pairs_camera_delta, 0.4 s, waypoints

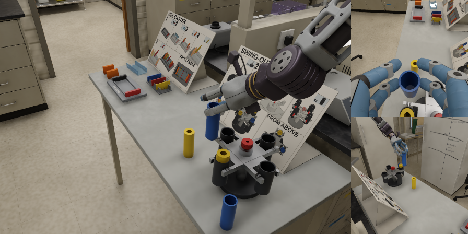R 99 -40 728, -47 16 87, 79 -36 50, 23, tips 18 -20 147, 18 19 147, -18 23 147, -18 -23 147. Base. Camera 680, 0 -81 -58

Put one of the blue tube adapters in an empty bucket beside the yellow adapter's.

position x=+42 y=-19 z=+45 rotation rx=+0.0 ry=-7.6 rz=-5.4 thumb thumb_x=+0 thumb_y=+0 thumb_z=+0 index index_x=+0 index_y=+1 index_z=+0 middle middle_x=+0 middle_y=-19 middle_z=-7 ring ring_x=+0 ring_y=+19 ring_z=-7 | base forward=+0 left=+0 turn_left=+0.0
